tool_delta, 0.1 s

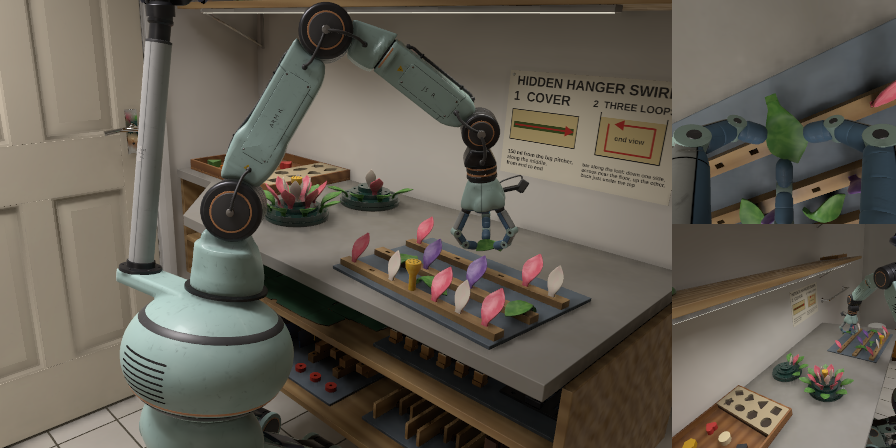R 323 435 1171, 16 99 5, -28 10 -96, 39, tips 0 -26 132, 25 15 133, -23 14 132. Base. Camera 499, 1 32 95, 100 -2 0

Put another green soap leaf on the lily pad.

R497489486500500499485t500502499i495497498m504499499 B500500500
